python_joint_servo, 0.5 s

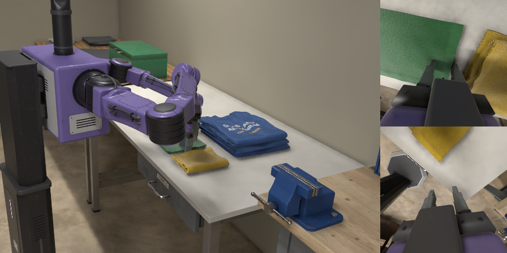R joints 87 90 101 141 -50 -114 41, 348 -297 981, 8 -1 -100, 73 -68 6, 43. L joints 79 -6 81 59 -68 -103 91, 511 -69 817, 2 16 -99, -14 -98 -16, 42. Torso joints 737. Base. Camera -453 -1355 1546, 56 74 -37, 80 -59 5
right.servo_j([1.517, 1.565, 1.761, 2.456, -0.880, -1.981, 0.722])
right.gripper.move(0.043)
left.servo_j([1.384, -0.110, 1.414, 1.024, -1.180, -1.806, 1.590])
left.gripper.move(0.042)
torso.move(0.737)
base.move(0.000, 0.000, 0.000)

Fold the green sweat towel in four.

right.servo_j([1.518, 1.562, 1.761, 2.454, -0.879, -1.983, 0.724])
left.servo_j([1.381, -0.096, 1.407, 1.032, -1.183, -1.801, 1.584])
left.gripper.move(0.028)
